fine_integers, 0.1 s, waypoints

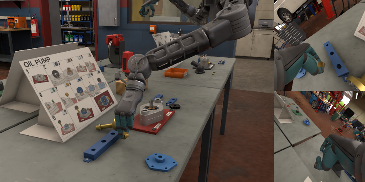R 441 -418 388, 1 -1 -100, 100 2 1, 13, tips 17 27 107, 17 67 108, 6 43 74, -10 41 66. L 481 715 48, 0 0 -100, -28 -96 0, 11, tips 15 -28 124, 15 -63 126, 7 -44 64, -10 -41 57. Base. Camera 397 1468 417, 6 -96 -29, -100 -6 1
44075,-41754,38808,21976,22340,7,1251,1721,2743,10656,1728,6654,10774,640,4335,7426,-988,4053,6592,48112,71466,4796,-31070,4389,6,1113,1505,-2765,12431,1509,-6336,12566,675,-4421,6438,-973,-4113,5684,0,0,0

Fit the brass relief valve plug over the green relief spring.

44071,-41744,38786,21977,22341,6,1251,1721,2743,10656,1728,6654,10774,640,4334,7426,-988,4053,6592,48099,71494,7897,-31091,4388,17,0,1651,-4207,11998,1738,-4908,12070,670,-4418,6307,-972,-4154,5645,2,1,0
